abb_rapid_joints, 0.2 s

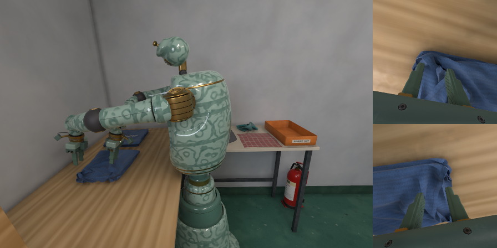R joints 89 0 -102 90 94 -91 119, 443 75 910, 25 4 -97, -5 100 3, 36. L joints 89 7 -100 49 -120 84 23, 632 89 908, 16 1 -99, 6 -100 -1, 36. Torso joints 345. Base. Camera -29 863 1357, 10 -95 -31, -100 -9 -4
T_ROB_R: MoveAbsJ [88.9,0.5,-102.2,90.2,94.2,-90.7,118.8], vmax, fine, tool0;
T_ROB_R: g_MoveTo 36.1;
T_ROB_L: MoveAbsJ [89.0,7.4,-99.9,49.3,-120.1,83.9,23.4], vmax, fine, tool0;
T_ROB_L: g_MoveTo 36.3;
Set_torso [344.7];
Set_base [0.0,0.0,0.0];

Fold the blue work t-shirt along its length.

T_ROB_R: MoveAbsJ [89.1,1.7,-102.2,91.1,94.1,-90.6,118.5], vmax, fine, tool0;
T_ROB_L: MoveAbsJ [89.0,7.5,-99.8,49.6,-120.0,84.0,23.6], vmax, fine, tool0;
